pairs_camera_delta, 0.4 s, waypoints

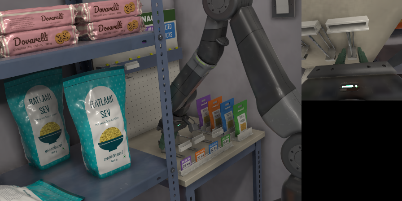R 58 158 1308, -22 80 55, -71 26 -66, 36. Base. Camera 547, -10 -96 -27

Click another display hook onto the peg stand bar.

position x=+0 y=+0 z=+0 rotation rx=-0.4 ry=+0.5 rz=+0.3 grip=-36 | base forward=+0 left=+0 turn_left=+0.0
